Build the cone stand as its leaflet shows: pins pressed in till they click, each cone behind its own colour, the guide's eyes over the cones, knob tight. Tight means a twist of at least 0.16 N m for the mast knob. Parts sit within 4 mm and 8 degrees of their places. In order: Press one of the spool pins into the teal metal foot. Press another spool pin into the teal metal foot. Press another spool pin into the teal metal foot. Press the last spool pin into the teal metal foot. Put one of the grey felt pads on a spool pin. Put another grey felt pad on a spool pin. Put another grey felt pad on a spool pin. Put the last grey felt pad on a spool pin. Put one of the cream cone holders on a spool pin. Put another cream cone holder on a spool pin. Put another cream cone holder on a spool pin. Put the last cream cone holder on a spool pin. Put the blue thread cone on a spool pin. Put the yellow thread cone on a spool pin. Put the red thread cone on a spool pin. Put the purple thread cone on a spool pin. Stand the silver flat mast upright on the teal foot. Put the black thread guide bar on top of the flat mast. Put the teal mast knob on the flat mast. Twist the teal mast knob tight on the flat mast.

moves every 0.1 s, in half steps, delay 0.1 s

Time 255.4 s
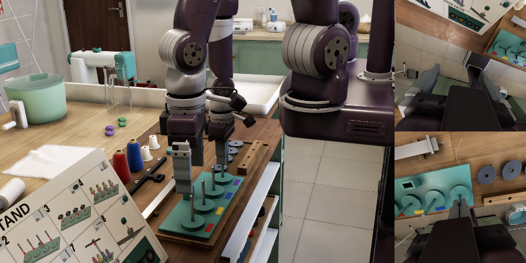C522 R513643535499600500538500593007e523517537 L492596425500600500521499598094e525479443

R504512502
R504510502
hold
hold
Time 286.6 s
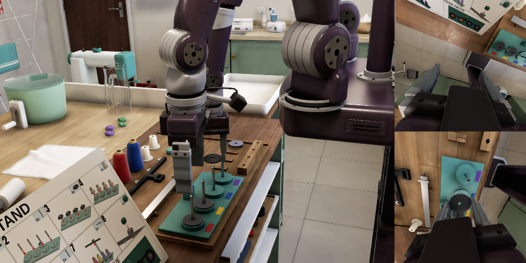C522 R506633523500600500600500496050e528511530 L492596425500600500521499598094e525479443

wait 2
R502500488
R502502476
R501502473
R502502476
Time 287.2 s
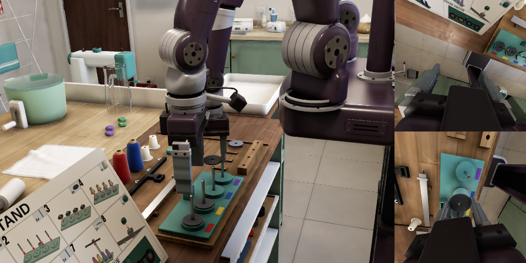C522 R505634520500600500600500496050e529512528 L492596425500600500521500598094e525479443

R502502483
R502500492
R502502496
R503504499
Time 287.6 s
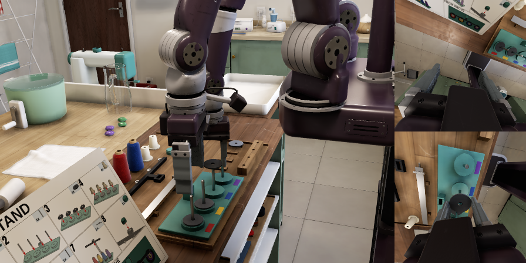C522 R505634516500600500600500496050e529513525 L492596425500600500521500598094e525479443

R502508501
R502512501
R504520502
R504530502
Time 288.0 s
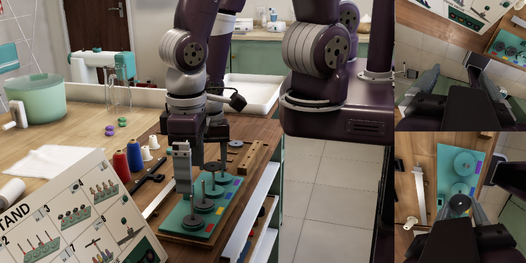C522 R505636516500600500600500496050e528515525 L492596425500600500521500598094e525479443

R504542502
R502552501
R502550501
R502544501
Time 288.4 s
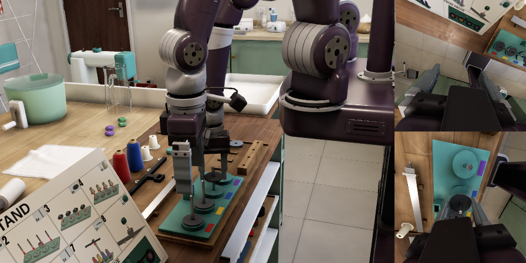C522 R505646516501600500600499496050e525523524 L492596425500600500521500598094e525479443

R504532502
R504520502
R502508501
R503502499
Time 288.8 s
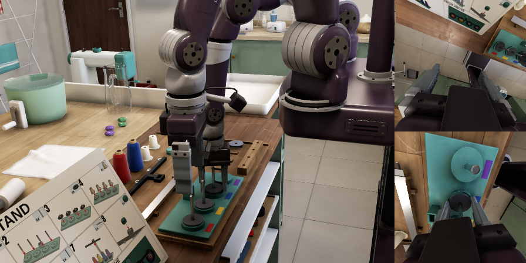C522 R505654516500600500600500496050e524530523 L492596425500600500521500598094e525479443

hold
hold
R502500501500500500514
R502500501500500500512
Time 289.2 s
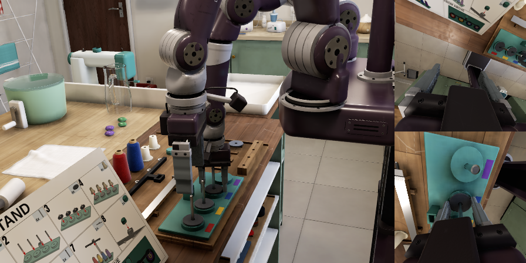C522 R505654516500600500600500496050e524530523 L492596425500600500521500598094e525479443

hold
hold
R504496502
R504480502
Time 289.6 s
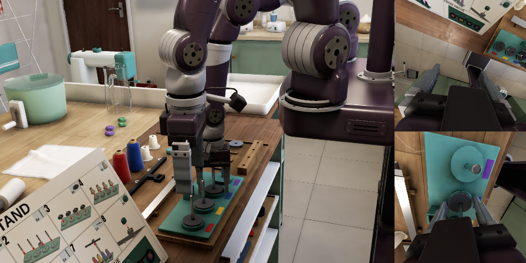C522 R505654516500600500600500496062e524531523 L492596425500600500521499598094e525479443

R504462502
R504448509
R509444525500502500500
R517460557501506498500
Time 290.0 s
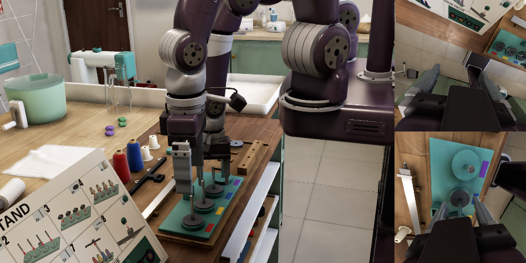C522 R506647517500600500600500496062e525524524 L492596425500600500521499598094e525479443

R526482587501510498500
R530494600500512500500
R532498601500512500500
R534500600501512498500
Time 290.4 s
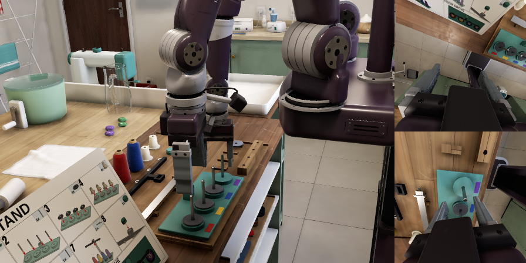C522 R510641533500600500599500489062e526517536 L492596425500600501521499598094e525479443

R533500600501512498500
R533500600500512500500e517500586 Le498500499
R532500601500512500500e521502587
R532500601500510500500e523502588
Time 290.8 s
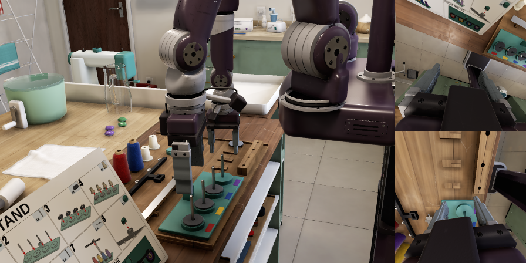C522 R516642555500600500598500480062e527516555 L492596425500600501521499598094e525479443

R532500601500510500500e528502586
R532500601498512499500e538504582 Le500502500
R530500600500512500500
R530500600502512501500
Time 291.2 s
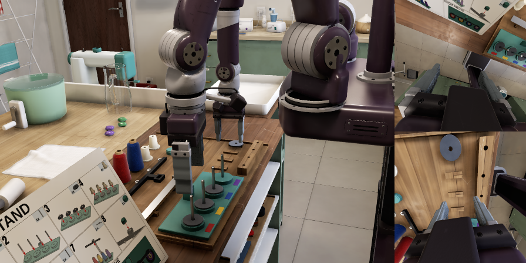C522 R522642577500600499596499472062e533517573 L492596425500600501521499598094e525479443

R532506597500512500500
R526512587500510500500
R522520569501508498500
R516524538503504499500
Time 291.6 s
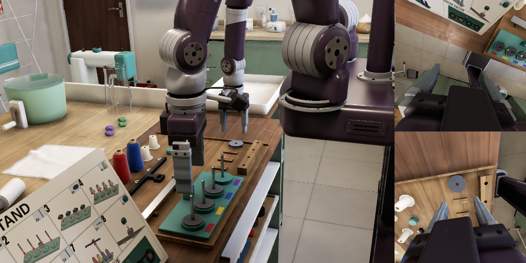C522 R527643598500600499593500464062e540519589 L492596426500600500521499598094e525479443

R507522513
R502516501
R504510497
hold
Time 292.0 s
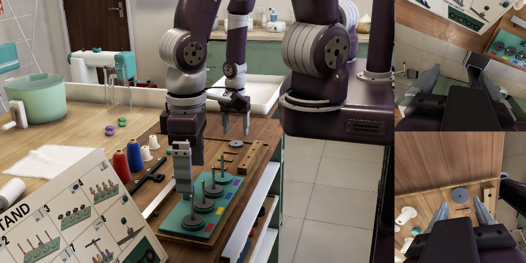C522 R529648603500600500593500462062e541524593 L492596426500600500521500598094e525479443

R502500501
hold
hold
hold
hold
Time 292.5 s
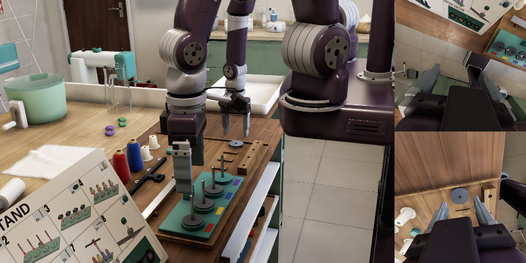C522 R529649603500600500593500463062e541524593 L492596426500600500521500598094e525479443

hold
R500510500
R499524502
R500532500
R502532501
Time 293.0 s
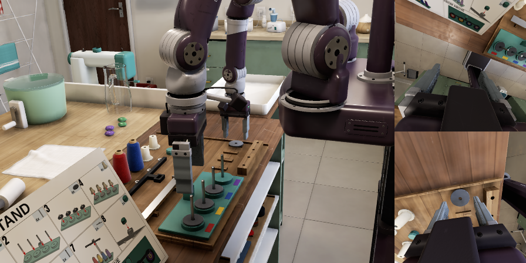C522 R529652603500600500593500463062e540527593 L492596426500600500521500598094e525479443

R503526499
R503518499
R503508499
hold
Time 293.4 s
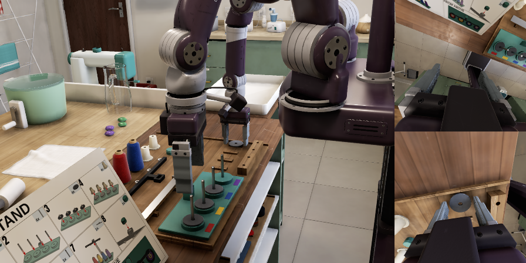C522 R529658603500600500593500463062e539533594 L492596426500600500521500598094e525479443

hold
R501500498500500500460
R501500498500500500460
R503498499500500500460
R503498499500500500490
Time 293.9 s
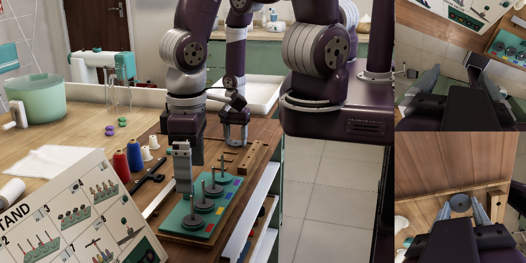C522 R528658603500600500593500463051e539533594 L492596426500600500521500598094e525479443

R502496501500500500490
R502482501500500500490
R502468501
R501466498
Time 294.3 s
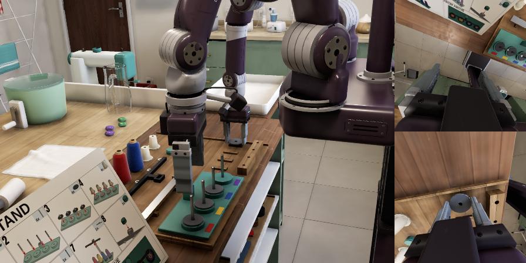C522 R528655604500600500593500462051e539532594 L492596426500600500521500598094e525479443

R501470498
R503482499
R502494501
hold
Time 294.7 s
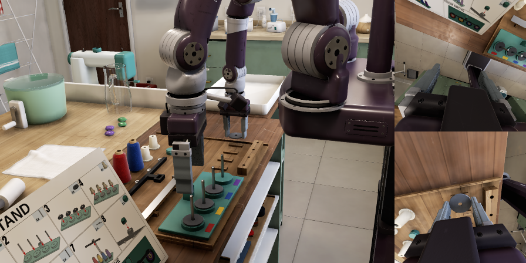C522 R529651603500600500593500462051e540526593 L492596425500600500521500598094e525479443

hold
R498492483
R494484465
R489478444
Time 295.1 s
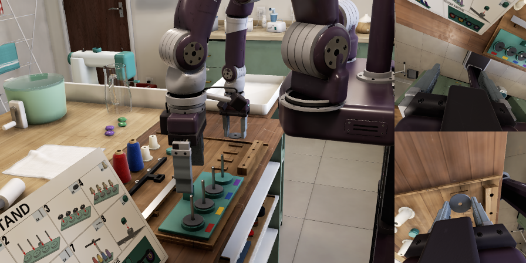C522 R528650601500600500593500462051e540526592 L492596426500600500521500598094e525479443

R486474429
R483470418
R481468410
R480468407e487470418 Le498500499
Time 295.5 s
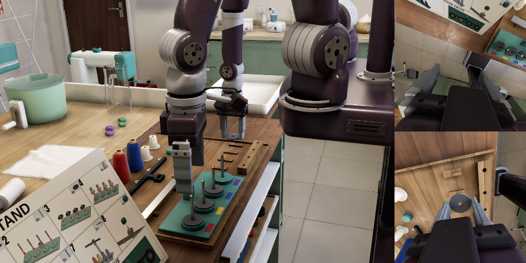C522 R524644585500600500593500462051e535519581 L492596426500600500521500598094e525479443

R482468408e495472417
R482466408e496470418
R480466407
R480466407
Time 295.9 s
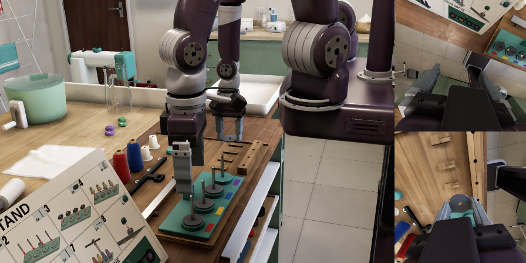C522 R520637564500600500593500463051e533513564 L492596425500600500521500598094e525479443

R479468409
R484476421
R485486435
R491500461
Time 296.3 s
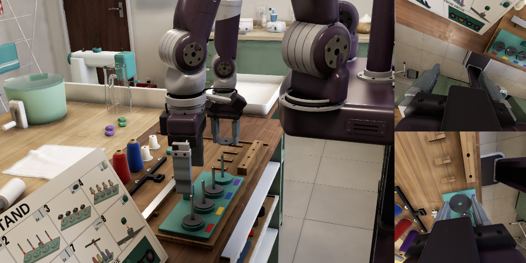C522 R516631545500600500593500463051e533507547 L492596425500600500521500598094e525479443

R498512483500500500500
R500512496
R500508500
hold
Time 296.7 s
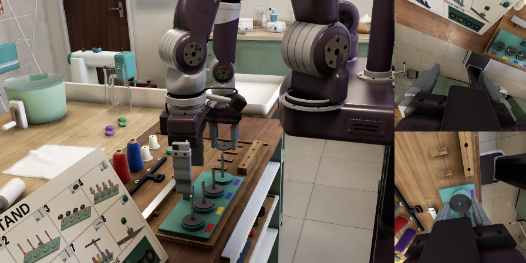C522 R515633542500600500593500463051e532509543 L492596425500600500521500598094e525479443

hold
hold
hold
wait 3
R499500490
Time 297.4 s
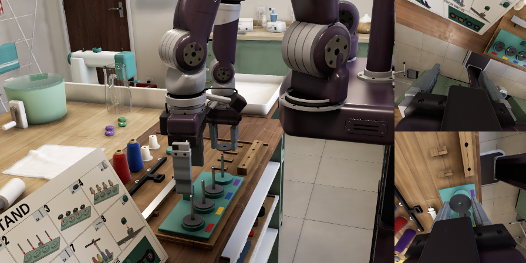C522 R515634541500600500593500463051e531509543 L492596425500600500521500598094e525479443

R495502479
R493502476
R492502477
R495502484
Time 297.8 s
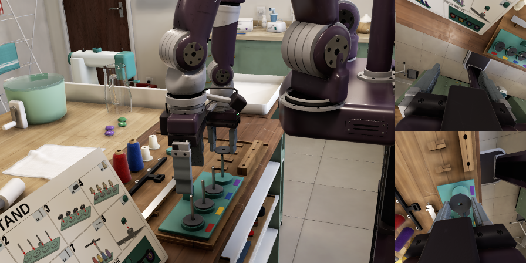C522 R513634537500600500593500463051e531510540 L492596425500600500521500598094e525479443

R499502493
R501502498
R503504499
R503508499
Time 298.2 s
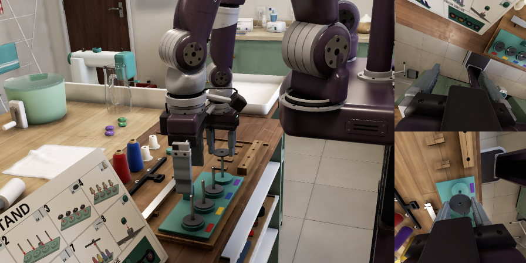C522 R513635535500600500593500463051e531511538 L492596425500600500521500598094e525479443

R502512501
R502520501
R504530502
R504542502
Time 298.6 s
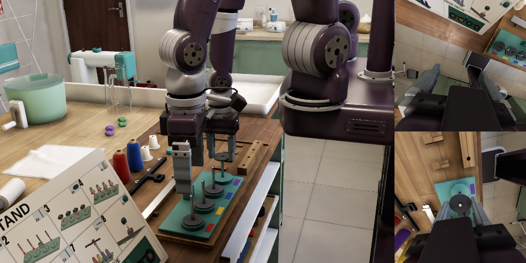C522 R513639535501600500593500463051e529514538 L492596425500600500521499598094e525479443

R504552502
R504550502
R504542502
R504532502
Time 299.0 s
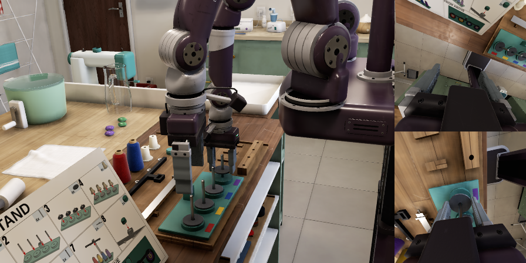C522 R513650535500600500593500463051e526524537 L492596425500600500521500598094e525479443

R504522502
R504510500
hold
hold
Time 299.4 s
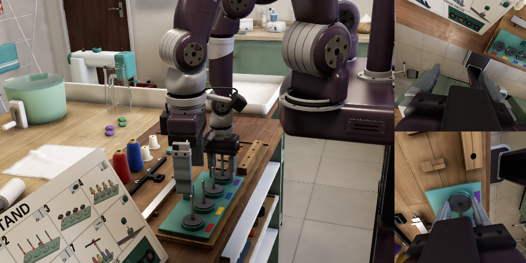C522 R513654535500600500593500462051e524529537 L492596425500600500521500598094e525479443

R504500502
R504500502500500500514 L502496501500500500460
R504500502500500500511 L499482506500500500460
R501498503 L493470517499502502460
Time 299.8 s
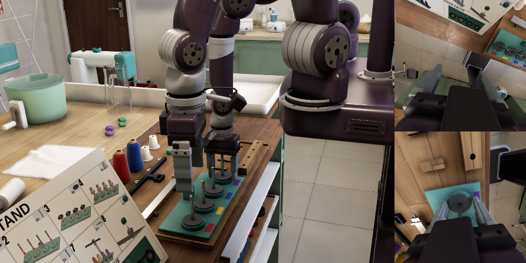C522 R513654535500600500593500463063e525529537 L492596425500600501521499598071e525479443

R501480503 L476474544500504500484
R501460503 L459484567500504500500
R506444510500498500500 L446492578500504500500
R516434520501494498500 L443496585502506501500
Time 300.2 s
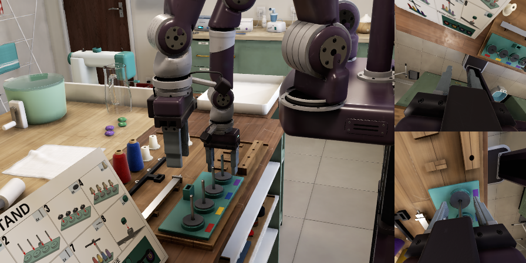C522 R513648536499600500593500463062e526525538 L485591436500600499524500597039e525477448

R533436543499486497500 L442498589502508501500
R548444567498478499500 L445498589502506501500
R557450579500474500500e539450562 L444498590502506501500
R563454582500472500500e549454565 L442498591502508501500
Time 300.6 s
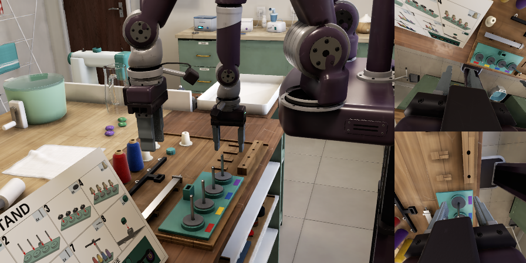C522 R520635547500600500597500475062e531511545 L471591455501600499528501596039e518479457

R560456578499472497500e554458564 L442498589504508502500
R558456577499474497500e565460560 L442498587504506502500
R559454580498474499500e571460559 L441500588502506501500
R561454581500474500500e571462554 L442508587502506501500
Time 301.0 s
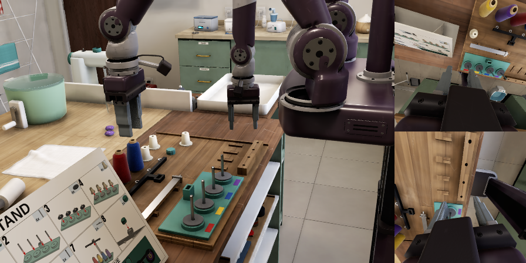C522 R533625564500600500600500495062e543501560 L458591474501600499533500594039e509484466

R560456583501472498500e565462549 L445528581501506503500
R561458581501472498500 L453552570501506503500
R559456580501474498500 L467576548
R560456578501474498500 L482594524
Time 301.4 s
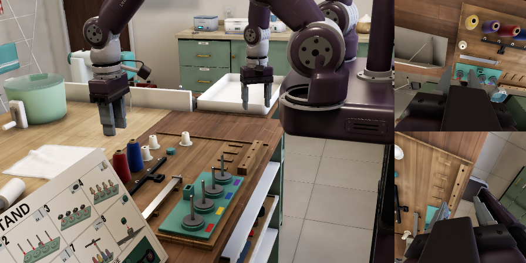C522 R545616582499600499599501516062e559492571 L446599491501600499537501593039e499495476

R562454579502472496500 L493604508
R562456579502474496500 L500604500
R561456581501474498500 L501606498
R559456580501474498500 L501606498
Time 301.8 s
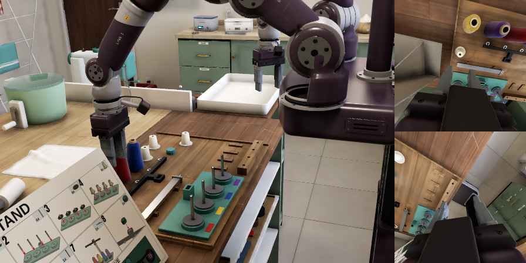C522 R558606600499600499593501536062e572486576 L445622493501600499537500593039e490510479

R554460572502476496500 L501598498
R547466560502478496500 L501582498
R535476544501484498500 L502556496
R523484529501490498500 L502536496
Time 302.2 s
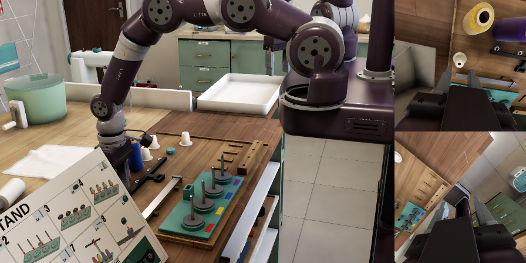C522 R568598615499600499586501551062e580483579 L445641493501600499537500593039e485526481

R515490515 L502522496
R510494507501498498500 L501512498
hold
hold
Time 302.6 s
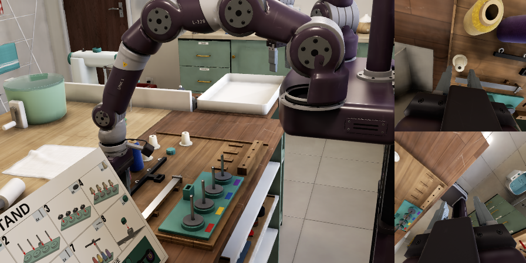C522 R570596618500600499584500554062e582482581 L445646493500600500537500593039e484531481

hold
hold
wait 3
R500496496 L502498496
L500498496
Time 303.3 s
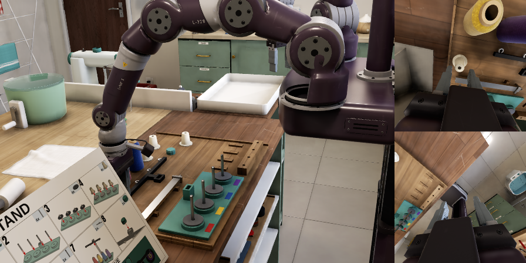C522 R570596618500600499584500554062e582483581 L445646493500600500537500593039e484531481

hold
hold
hold
L504514497
L502530496
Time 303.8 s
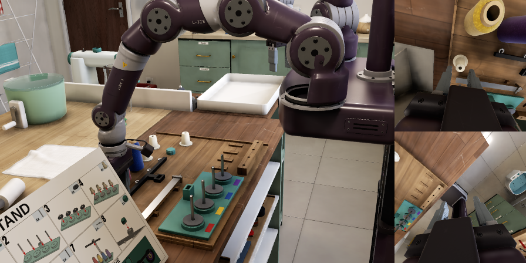C522 R570596618500600499584500554062e582482580 L445646493500600500537500593039e484531481

L502540496502502501500
L502542496
L501536498
L501526498
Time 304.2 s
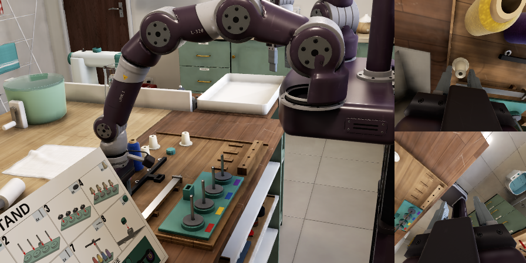C522 R570596618500600499584500554062e582482580 L445654493500600500538500592039e482538481

hold
hold
hold
L503500499
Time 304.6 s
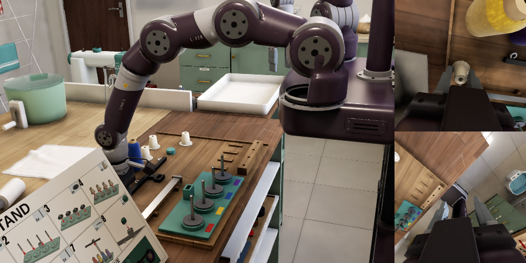C522 R570596618500600499584500554062e582482580 L445658492500600500538500592039e482541481

L501500498500500500461
hold
hold
hold
L503494499
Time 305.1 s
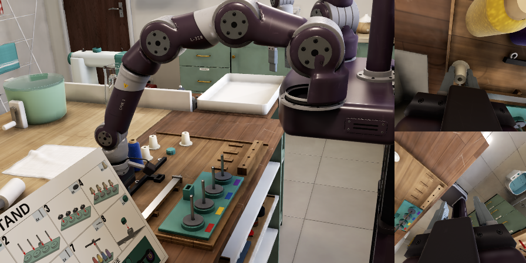C522 R570596618500600499584500554062e582482580 L445658492500600500538500592029e482542481

L503480499
L501464498
L501458498
L503462499
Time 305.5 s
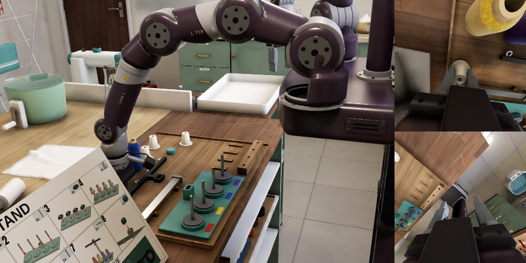C522 R570596618500600499584500554062e582482580 L445653492499600500538500592029e483538481

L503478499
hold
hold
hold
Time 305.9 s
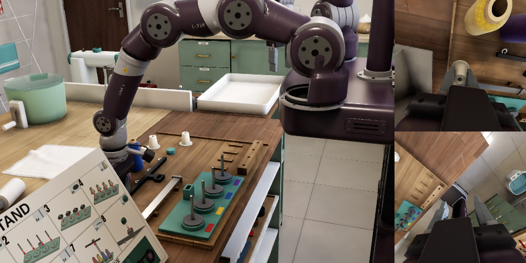C522 R570596618500600499584500554062e582482580 L445649493500600500538500592029e483533481

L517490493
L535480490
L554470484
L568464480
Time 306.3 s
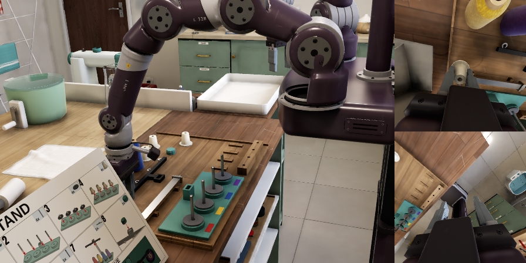C522 R570596618500600499584500554062e582482580 L450646491499600501538500592029e484530481

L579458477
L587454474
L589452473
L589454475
